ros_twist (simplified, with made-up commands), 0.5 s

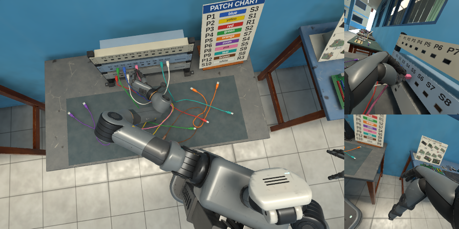R 308 -420 224, -7 30 -95, 98 18 -2, 96, tips 17 -13 122, 29 106 123, 6 107 125, -18 107 121. L 406 597 198, 78 50 -37, 43 -86 -27, 0, tips 15 -44 123, 24 -58 127, 6 -50 124, -14 -43 57. Base. Camera 62 264 1196, 20 8 -98, 37 -93 0

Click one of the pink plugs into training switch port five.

right_twist: {linear: {x: 0.001, y: 0.001, z: 0.000}, angular: {x: 0.00, y: 0.00, z: 0.00}}
right_gripper: {position: 0.096}
right_thumb: {thumb_x: 0.000, thumb_y: 0.000, thumb_z: 0.000}
right_index: {index_x: 0.000, index_y: 0.000, index_z: 0.000}
right_middle: {middle_x: 0.000, middle_y: 0.000, middle_z: 0.000}
right_ring: {ring_x: 0.000, ring_y: 0.000, ring_z: 0.000}
left_twist: {linear: {x: -0.007, y: -0.002, z: 0.002}, angular: {x: 0.00, y: 0.00, z: 0.00}}
left_gripper: {position: 0.019}
left_thumb: {thumb_x: -0.009, thumb_y: 0.103, thumb_z: 0.041}
left_index: {index_x: 0.006, index_y: -0.068, index_z: 0.020}
left_middle: {middle_x: 0.000, middle_y: -0.062, middle_z: 0.021}
left_ring: {ring_x: 0.000, ring_y: 0.004, ring_z: 0.015}
cmd_vel: {linear: {x: 0.000, y: 0.000}, angular: {z: 0.000}}
